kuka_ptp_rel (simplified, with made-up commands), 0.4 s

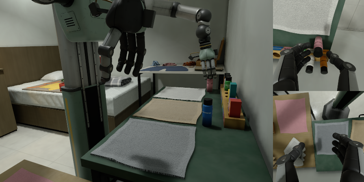R joints 122 42 -127 115 -77 27 51, 421 -263 1070, -25 -7 -97, -26 97 0, 78, tips 0 -49 145, 23 47 147, 0 47 147, -23 47 147. L joints 105 85 -123 119 -65 -16 46, 418 447 945, 19 5 -98, -26 97 0, 44, tips 0 32 145, 23 -30 146, 0 -30 147, -23 -30 146. Torso joints 823. Base. Camera 696 -538 1121, -61 75 -25, 78 62 -5

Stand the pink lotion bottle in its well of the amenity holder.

R: GRIP(79.2)
L: PTP_REL {A1 -0.63, A2 -0.27, A3 -0.28, A4 -0.36, A5 0.92, A6 -0.27, A7 -0.26}
L: GRIP(43.7)
